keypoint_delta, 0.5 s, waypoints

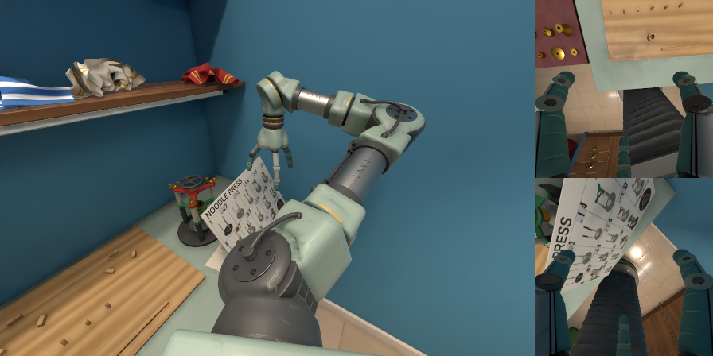R 15 304 520, -1 100 0, 93 1 -37, 142, tips 0 -81 147, 71 41 146, -71 41 146. L -423 310 -19, 0 100 0, 10 0 99, 142, tips 0 82 147, 71 -41 147, -71 -41 147. Base. Head -84 32. Camera 635, 0 53 85, 100 0 0

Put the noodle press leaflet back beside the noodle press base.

R525513487502501500502499499t500499500i500500500m500500500 L499500501 B500500500
